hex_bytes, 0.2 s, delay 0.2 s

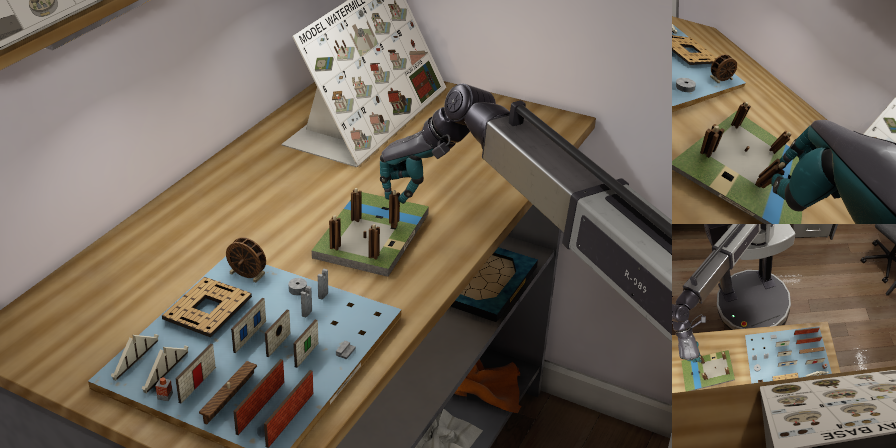R 98 1014 1599, -7 100 -5, -90 -4 44, 0, tips 15 38 121, 17 64 122, 7 33 70, -8 28 64, -17 31 56. Base. Camera 1954, -1 56 83, 100 2 0

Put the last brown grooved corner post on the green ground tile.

7FC8038297FB80480AFFF800800800800800800800800800800800800800800800800800800
